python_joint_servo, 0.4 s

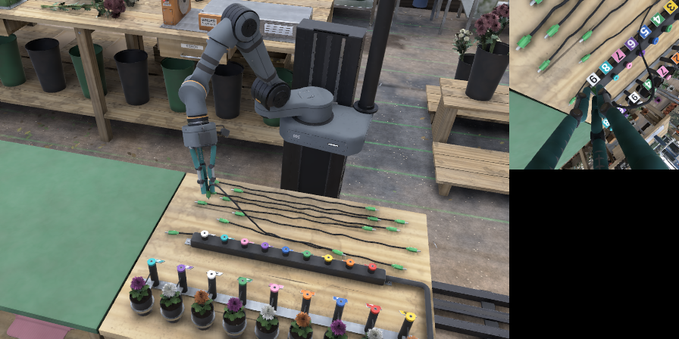R joints 55 -21 18 127 39 41 -98, 498 -204 942, 38 28 -88, -25 95 20, 15. Torso joints 734. Base. Camera 1415 286 1861, -73 -27 -63, -36 93 2
arm.servo_j([0.961, -0.372, 0.315, 2.216, 0.677, 0.723, -1.703])
arm.gripper.move(0.015)
torso.move(0.734)
base.move(0.000, 0.000, 0.000)

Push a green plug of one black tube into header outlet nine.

arm.servo_j([0.859, -0.394, 0.417, 2.196, 1.127, 0.571, -1.760])
arm.gripper.move(0.000)
